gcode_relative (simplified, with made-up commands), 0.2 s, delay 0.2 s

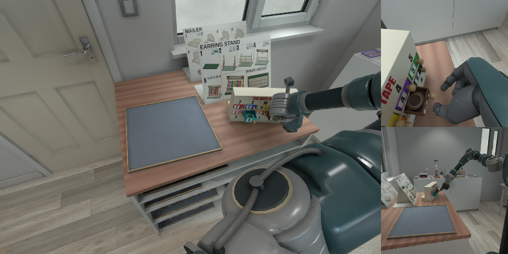R 128 -707 902, 39 -43 -82, -87 -47 -16, 13, tips 15 27 125, 15 66 126, 6 44 75, -10 40 66, -21 39 60. Base. Head -50 48. Camera 101 -67 1422, 43 -51 -74, -77 -64 0

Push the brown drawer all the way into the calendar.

G91 G1 X-0.1 Y-0.3 Z-2.4 A-2.8 B1.4 C2.8 S13.1
